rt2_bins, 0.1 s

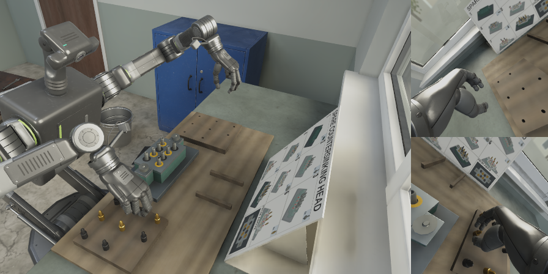R 543 -191 50, 0 0 -100, 100 -4 0, 21, tips 15 29 124, 24 65 125, 6 65 125, -10 40 66, -22 39 60. L 564 348 164, 0 0 -100, -100 4 0, 37, tips 15 -21 124, 24 -72 125, 6 -73 125, -10 -40 66, -21 -39 60. Base. Camera 875 -550 633, -31 74 -60, 91 42 5

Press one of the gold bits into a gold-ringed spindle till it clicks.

0 128 128 128 128 128 128 199 128 128 128 128 128 128 128 128 128 128 128 128 128 128 128 128 127 128 128 128 128 159 128 128 128 128 128 128 128 128 128 128 128 128 128 128 128 128 128 128
